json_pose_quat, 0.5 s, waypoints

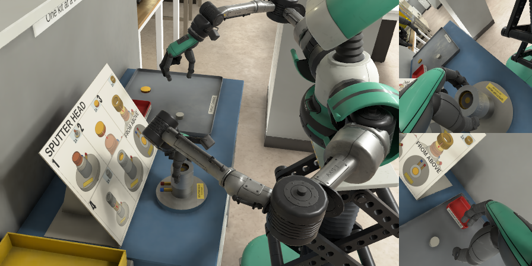R 495 -249 1012, 0 0 -100, 96 26 0, 50, tips 15 14 124, 23 79 125, 6 79 125, -10 40 66, -22 39 60. L 462 143 945, 0 0 -100, 25 97 0, 58, tips 15 -10 125, 24 -83 126, 6 -83 125, -10 -40 66, -21 -39 60. Base. Camera 417 956 1643, 0 -81 -58, -100 -3 3
{"right": {"position": [0.495, -0.249, 1.012], "rotation": [0.002, 0.607, 0.795, 0.000], "gripper": 0.050, "thumb": [0.015, 0.014, 0.124], "index": [0.023, 0.079, 0.125], "middle": [0.006, 0.079, 0.125], "ring": [-0.010, 0.040, 0.066], "little": [-0.022, 0.039, 0.060]}, "left": {"position": [0.462, 0.143, 0.945], "rotation": [0.001, -0.125, -0.992, 0.001], "gripper": 0.058, "thumb": [0.015, -0.010, 0.125], "index": [0.024, -0.083, 0.126], "middle": [0.006, -0.083, 0.125], "ring": [-0.010, -0.040, 0.066], "little": [-0.021, -0.039, 0.060]}, "base": [0.000, 0.000, 0.000]}

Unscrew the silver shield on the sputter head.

{"right": {"index": [0.024, 0.079, 0.126], "ring": [-0.010, 0.041, 0.066]}, "left": {"position": [0.461, 0.143, 0.944], "rotation": [-0.004, -0.125, -0.992, 0.000], "gripper": 0.038, "thumb": [0.017, -0.039, 0.120], "index": [0.023, -0.069, 0.125], "middle": [0.006, -0.068, 0.122], "ring": [-0.010, -0.040, 0.063], "little": [-0.020, -0.039, 0.056]}}
